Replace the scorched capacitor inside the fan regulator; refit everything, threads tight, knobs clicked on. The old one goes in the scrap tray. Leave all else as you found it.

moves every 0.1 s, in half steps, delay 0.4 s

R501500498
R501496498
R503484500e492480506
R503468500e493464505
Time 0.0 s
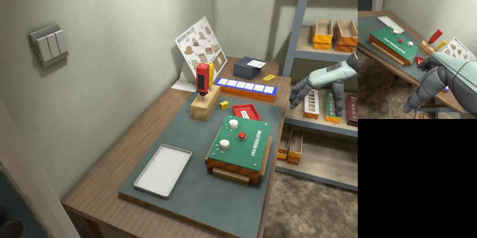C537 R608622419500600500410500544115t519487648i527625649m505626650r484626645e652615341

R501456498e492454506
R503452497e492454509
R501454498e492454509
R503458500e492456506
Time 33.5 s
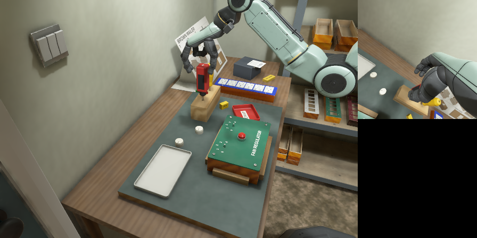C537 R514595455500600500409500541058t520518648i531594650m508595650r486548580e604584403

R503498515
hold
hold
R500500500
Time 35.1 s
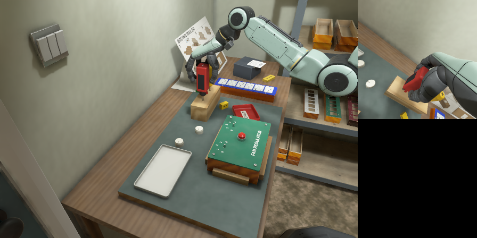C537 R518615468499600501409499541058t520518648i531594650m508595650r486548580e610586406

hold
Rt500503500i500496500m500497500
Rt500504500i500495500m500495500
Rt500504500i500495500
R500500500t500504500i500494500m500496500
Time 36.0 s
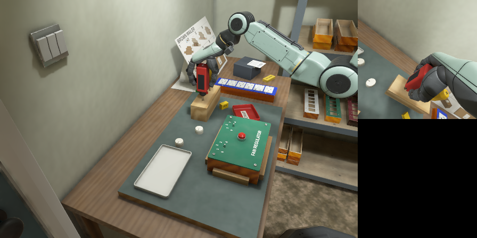C537 R518618467499600501409498541049t520521648i531589650m508590650r486548580e611586405

Ri500500499m500496500
Rm500496500
Rm500496500
Rt500511499i499495500m500496499r500500499
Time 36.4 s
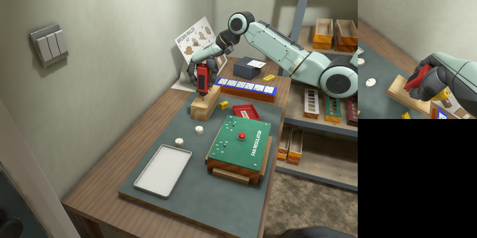C537 R518618467499600501409498541041t520524649i531582650m508585650r486548580e611586405

Rt502533491i498485496m500487494r500500497
Rt505552480i497475492m499477490r500500496
R500486500t507556474i497472489m499474487
R500458500t507556474i496470489m498472487r500500497
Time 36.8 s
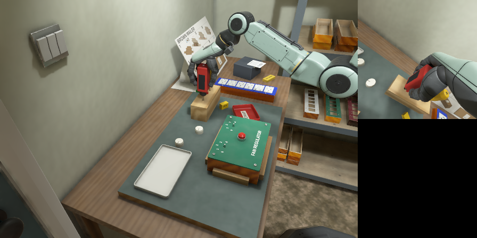C537 R518618467499600501409498541041t520523649i531583649m508582650r486548580e610586405

R500434500m498471487r500500497
R500422497r500500497
R508424491r500501497
R521434478r500501497
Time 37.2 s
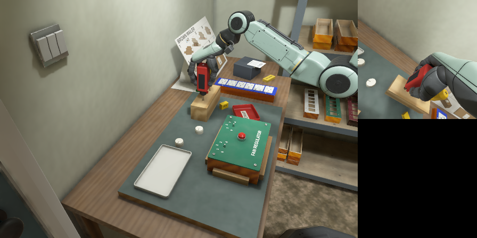C537 R518616467499600501409498541035t520527648i531581650m509581649r486548576e610586405

R540454463
R558478444r500501497
R571496432
R574500429
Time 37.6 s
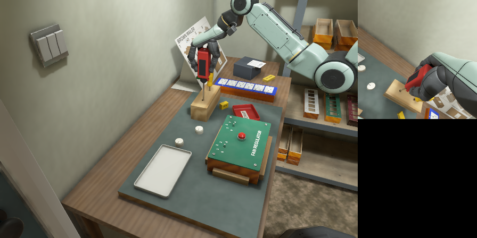C537 R519601466499600502409498541035t520527648i530581650m511581649r486549572e607584407

R574500429r500502498
R572500430500500497500
R571502429
R572502427
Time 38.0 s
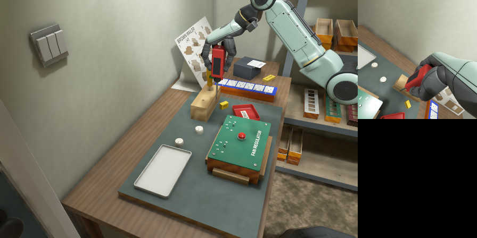C537 R532596453498600502409497542035t520527648i530581650m511581649r486550569e614589401

R574502432
R571504435
R564510447
R551518462
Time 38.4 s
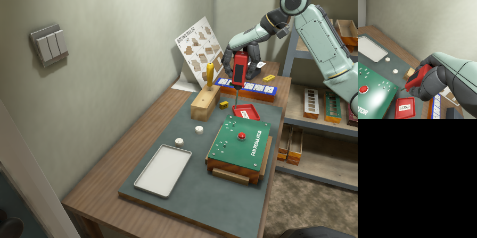C537 R548597438498600503409497542035t520527648i530581650m511581649r486552567e627596389

R534516479
R514508493
hold
hold
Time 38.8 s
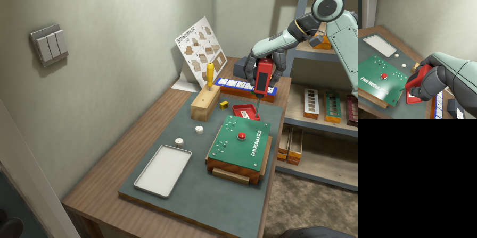C537 R563598425499600503409498542035t520527648i530581650m511581649r486552567e641600378

hold
hold
R518500500497500497500
R531504500t508556473i497471489m496471486
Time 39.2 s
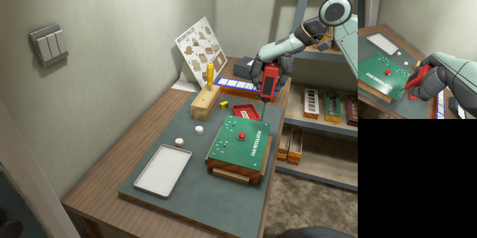C537 R566600423499600502409498542035t520527648i530581650m511581649r486552567e646601374

R523506501
R508506499498502499500
R501506498m492470485
R498506499500500500500
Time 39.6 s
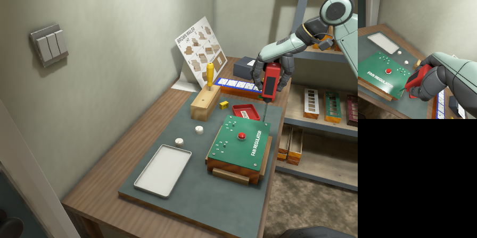C537 R568601423500600501409500542035t520527648i530581650m511581649r486552567e646601374

R500506500
R500504500t508557473i496473490m491470485
R500504500
hold
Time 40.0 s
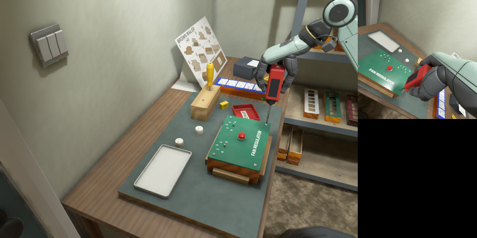C537 R570602423501600500409501542035t520526649i532579650m515580649r486552567e648601372

hold
R500502500t509558473i494474491m492469485
hold
Ri495473490m495470486
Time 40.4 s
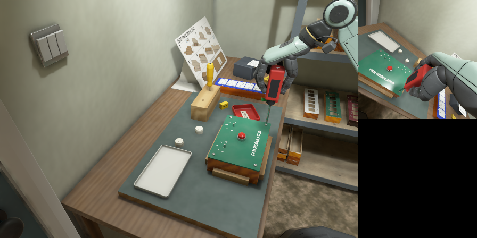C537 R570603423500600500409500542035t521526649i534579650m515580649r486552567e649601371

Ri496471489m501476489
hold
Rt503558472
hold
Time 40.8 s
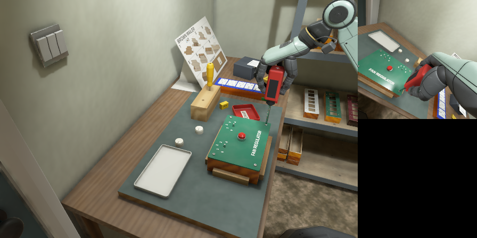C537 R570603423500600500409500542035t523526649i531581650m506579649r486552567e649601371

Rt501557472m499476488
hold
R500504500
R500510500
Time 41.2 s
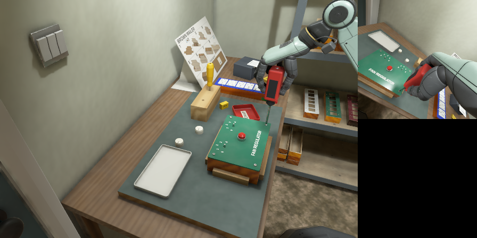C537 R570603423500600501409500542034t526526649i530581650m508578649r486552567e649601371

R500514500t501557473
R501518498
R500520500
hold
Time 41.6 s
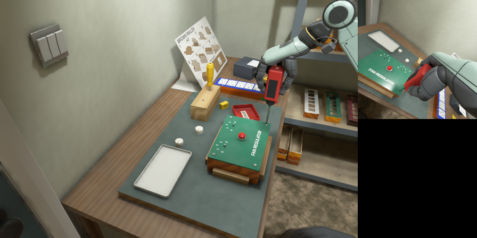C537 R570603423500600501409500542034t525526649i530581650m507579649r486552567e649601371

hold
hold
hold
hold
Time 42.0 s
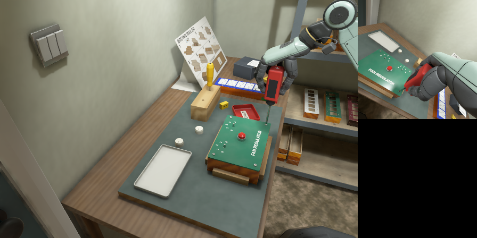C537 R570603423500600501409499542034t524527649i530581650m507579649r486552567e649601371

hold
hold
hold
hold
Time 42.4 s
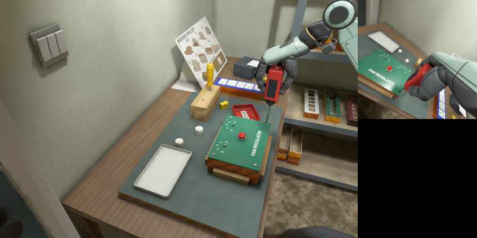C537 R570603423500600501409500542034t524527649i530581650m507579649r486552567e649601371

hold
hold
hold
hold
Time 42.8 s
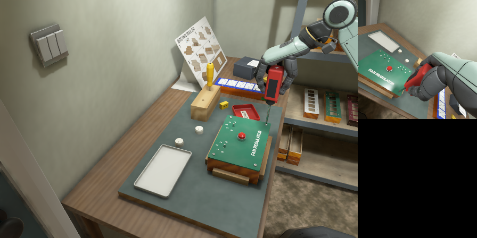C537 R570603423500600501409499542034t524527649i530581650m507579649r486552567e649601371

hold
hold
hold
R502524501
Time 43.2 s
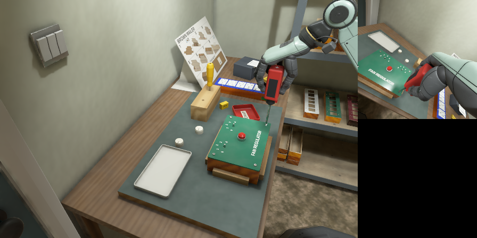C537 R570603423500600501409499542034t524527649i530581650m507579649r486552567e649601371

hold
R500524500
hold
hold
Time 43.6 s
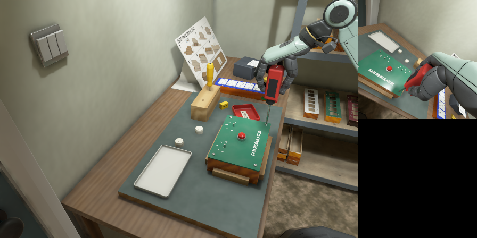C537 R570602423500600501409499542034t524527649i530581650m507579649r486552567e649601372

hold
hold
hold
hold
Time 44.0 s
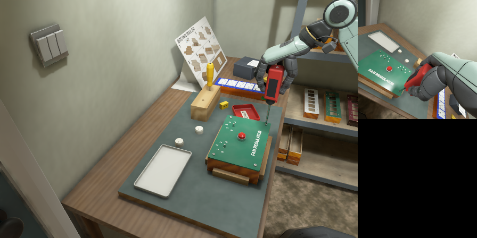C537 R570602423500600501409499542034t524527649i530581650m507579649r486552567e649601372

hold
hold
hold
hold
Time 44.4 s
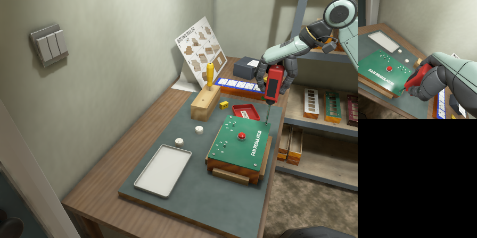C537 R570602423500600501409499542034t524527649i530581650m507579649r486552567e649601372

hold
hold
hold
hold
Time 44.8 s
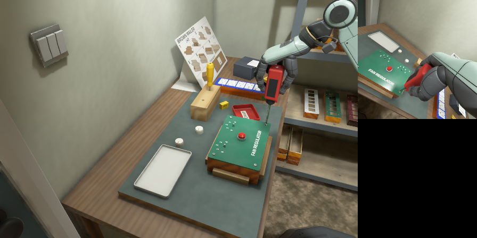C537 R570602423500600501409499542034t524527649i530581650m507579649r486552567e649601372

hold
hold
hold
hold
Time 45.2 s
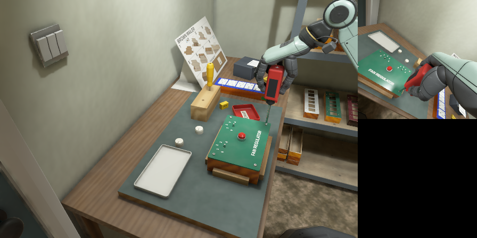C537 R570602423500600501409499542034t524527649i530581650m507579649r486552567e649601371

hold
hold
hold
hold
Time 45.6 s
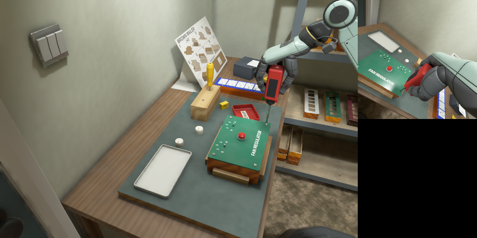C537 R570602423500600501409499542034t524527649i530581650m507579649r486552567e649601371

hold
R500510500
R502498501
R500492500
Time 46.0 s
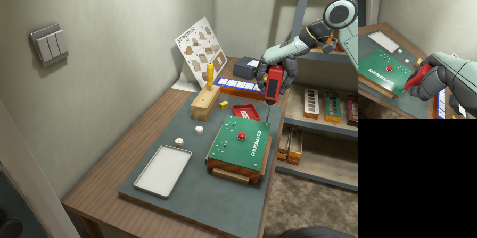C537 R570602423500600501409499542034t524527649i530581650m507579649r486552567e649601371

R501486498
R501482498
R498484496
R486490473
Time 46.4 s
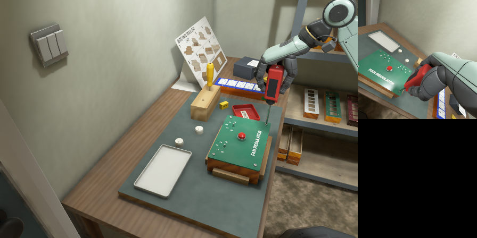C537 R570602423501600500409500542035t524527649i530581650m507579649r486552567e648601372

R476494445
R468498426
R468500418
R466502416
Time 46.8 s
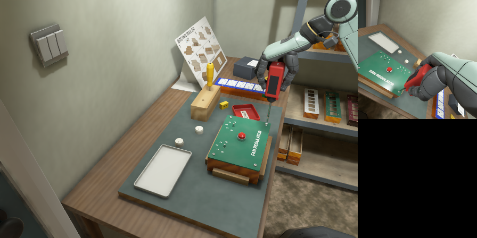C537 R570599423500600500409500542035t524527649i530581650m507579649r486552567e647601373

R465502418t504557473m500474487
R462502418
R463502416
R466502419
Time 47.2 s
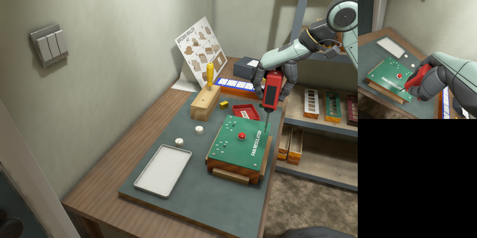C537 R563599406501600501409500542035t523527649i530581650m507579649r486552567e648601371

R472502434
R481500455
R491500479
hold
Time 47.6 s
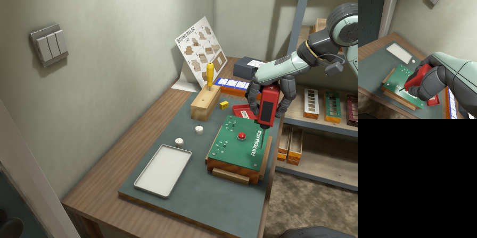C537 R554600387501600501409500542035t524527649i530581650m510580649r486552567e647601371

R502498501
hold
hold
R491500492
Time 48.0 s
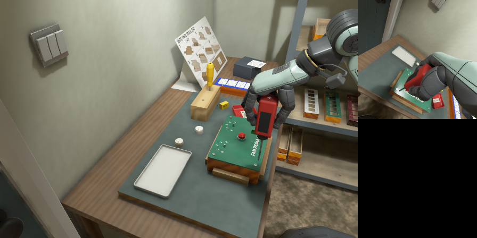C537 R551601379501600501409500542035t524527649i531581650m510580649r486552567e644601370

R482502484t505557473m497473487
R488504487
R497504495
R502504501499498502500
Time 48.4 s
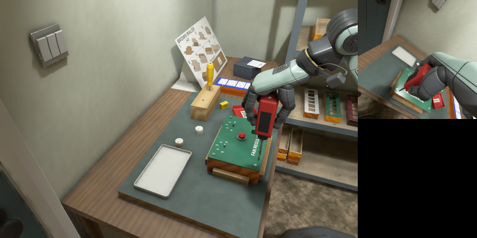C537 R551601379501600500409500542035t524527649i531581650m510580649r486552567e644601370

R502506501
R500506500
R500506500
hold
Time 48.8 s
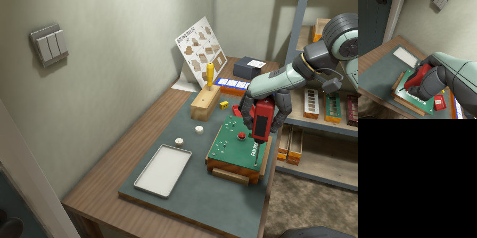C537 R548602376501600500409500542035t524527649i530581650m509580649r486552567e642600370

hold
R500508500
R500512500
R501516498
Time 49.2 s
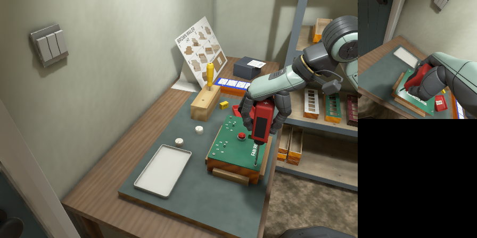C537 R548603377500600500409500541035t524527649i530581650m509580649r486552567e644601370

R500520500
Rt503557473
hold
hold
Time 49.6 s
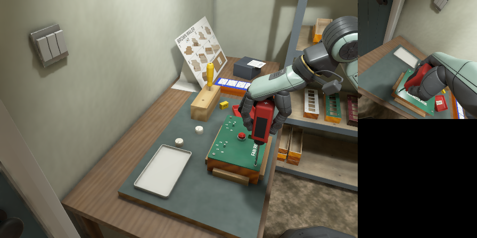C537 R548603377500600500409500541035t524527649i530581650m509580649r486552567e644600370

hold
hold
hold
hold
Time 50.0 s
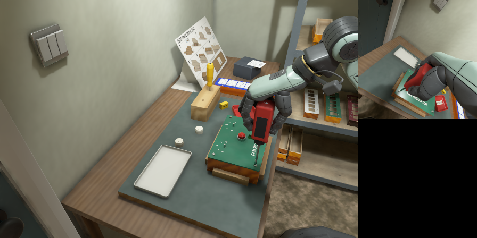C537 R548603376499600500409500541035t524527649i530581650m509580649r486552567e644601370

hold
hold
hold
hold
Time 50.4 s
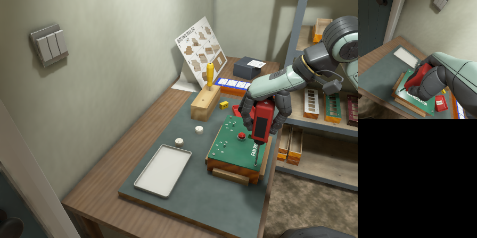C537 R548603376499600500409500541035t524527649i530581650m509580649r486552567e644601370

R502522501
hold
hold
hold
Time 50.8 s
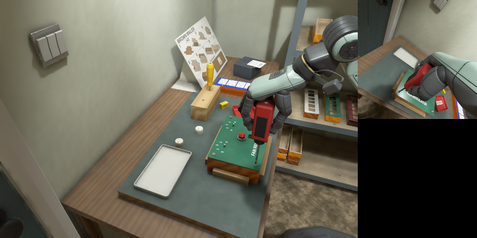C537 R548603376499600500409500541035t524527649i530581650m509580649r486552567e644601370

hold
hold
hold
hold
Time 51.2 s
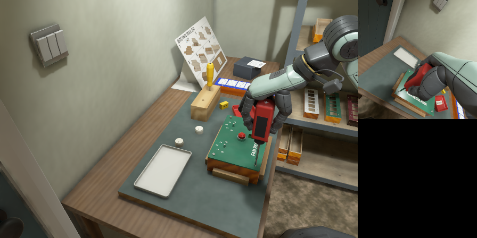C537 R548603376499600500409499541035t524527649i530581650m509580649r486552567e644601370

hold
hold
hold
hold
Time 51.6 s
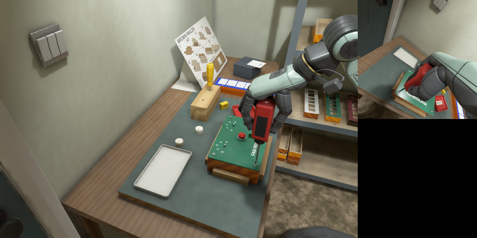C537 R548602376499600500409499541035t524527649i530581650m509580649r486552567e644601370

R500522500
hold
hold
hold
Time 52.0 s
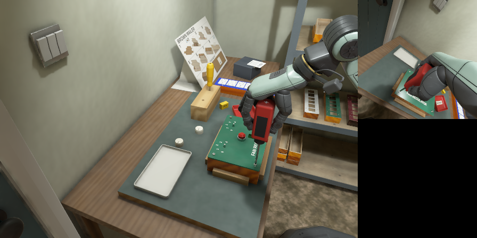C537 R548603377499600500409499541035t524527649i530581650m509580649r486552567e644601370

hold
hold
hold
hold
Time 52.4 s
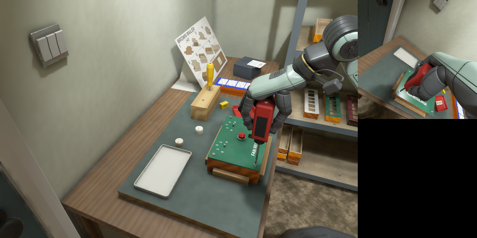C537 R548602376499600500409499541035t524527649i530581650m509580649r486552567e644601370

hold
hold
hold
hold
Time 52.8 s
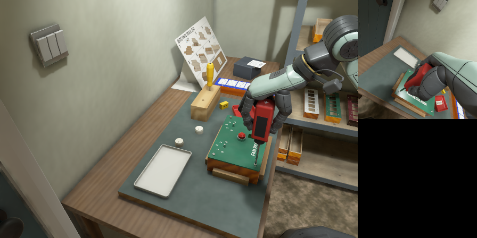C537 R548602376499600500409499541035t524527649i530581650m509580649r486552567e644601370

hold
hold
hold
hold
